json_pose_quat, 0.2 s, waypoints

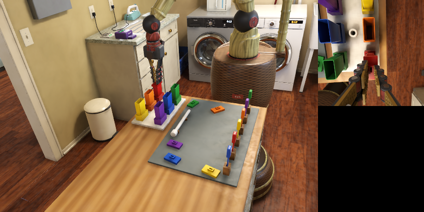R 408 -389 134, 0 -2 -100, -9 -100 2, 12. Base. Camera 1490 108 708, -77 -36 -53, -36 93 -10
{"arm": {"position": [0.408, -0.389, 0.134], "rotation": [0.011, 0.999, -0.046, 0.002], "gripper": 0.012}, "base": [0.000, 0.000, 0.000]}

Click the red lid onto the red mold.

{"arm": {"position": [0.408, -0.388, 0.128], "rotation": [0.000, 0.999, -0.046, -0.003], "gripper": 0.000}}
